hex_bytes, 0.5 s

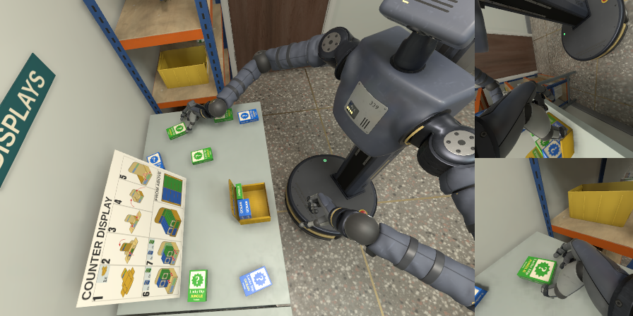R -330 795 646, -64 71 -29, -41 0 91, 43, tips 15 7 124, 15 87 125, 6 44 74, -10 40 65, -21 39 59. L 145 760 202, -70 71 3, -40 -36 -84, 43, tips 15 -7 124, 15 -86 126, 6 -43 74, -10 -40 66, -22 -39 59. Base. Camera 829, -9 87 49, 99 11 0

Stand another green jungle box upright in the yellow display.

7897FF8787FA7F87F98E380080F8018007EC8018008008008008008008008008008008008008008008008EA800800800800800800800800800800800800800800800800800800
